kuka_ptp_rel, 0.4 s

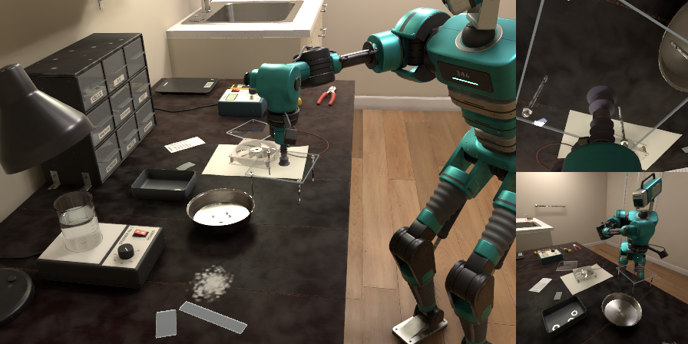R joints 116 18 -66 51 -109 104 134, 587 -97 126, -1 0 -100, 97 -24 0, 0. Torso joints 323. Camera 1144 659 625, -47 -74 -48, -82 56 -5

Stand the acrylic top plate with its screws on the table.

PTP_REL {A1 0.95, A2 -16.53, A3 -1.26, A4 -23.61, A5 -3.54, A6 -7.59, A7 -5.78}
